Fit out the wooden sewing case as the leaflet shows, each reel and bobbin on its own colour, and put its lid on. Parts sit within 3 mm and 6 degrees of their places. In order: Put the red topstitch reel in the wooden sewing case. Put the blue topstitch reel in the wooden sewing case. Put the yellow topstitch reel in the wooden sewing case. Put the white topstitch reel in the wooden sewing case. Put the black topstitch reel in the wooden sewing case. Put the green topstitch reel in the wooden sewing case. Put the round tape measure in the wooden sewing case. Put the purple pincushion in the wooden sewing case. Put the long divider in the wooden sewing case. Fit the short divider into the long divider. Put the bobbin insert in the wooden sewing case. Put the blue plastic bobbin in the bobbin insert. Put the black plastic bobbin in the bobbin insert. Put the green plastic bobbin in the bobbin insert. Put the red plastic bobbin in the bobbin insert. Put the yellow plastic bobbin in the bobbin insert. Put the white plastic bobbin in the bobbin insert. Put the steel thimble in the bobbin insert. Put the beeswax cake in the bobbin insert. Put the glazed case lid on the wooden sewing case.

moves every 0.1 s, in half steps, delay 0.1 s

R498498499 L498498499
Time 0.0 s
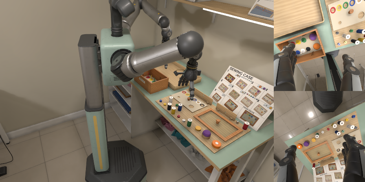C534 R579657488501600500486500599126t500425645i523574647m500574647r477574647e550563422 L555664592499600500515500401126t500576645i523426647m500426647r477426647e506564642

R498494499 L498494499
R498482499e501484503 L498482499e503484499
R498466499e501468503 L498466499e503468499
R496452499e501458503 L496452499e501456498
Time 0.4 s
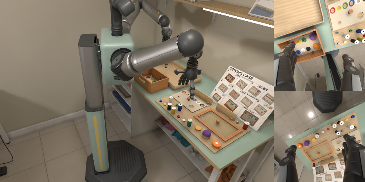C534 R579654488500600500486500599126t500425645i523574647m500574647r477574647e550562422 L555661593499600499515500401126t500576645i523426647m500426647r477426647e506563642

R496450499e501458503 L496450499e501456498
R498454499e501460503 L498452499e503458497
R498460499e503462503 L498460499e505460498
R498458499e501460503 L498458499e503458497
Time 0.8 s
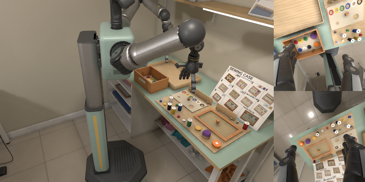C534 R579644488501600500486500599126t500425645i523574647m500574647r477574647e550553422 L555651593499600499515500401126t500576645i523426647m500426647r477426647e505553642

R498458499e501460503 L498458499e503460499
R498460499e503462503 L498460499e504462500
R496466499e506464502 L496466499e507464498
R496474499e507468503 L496474499e509468499
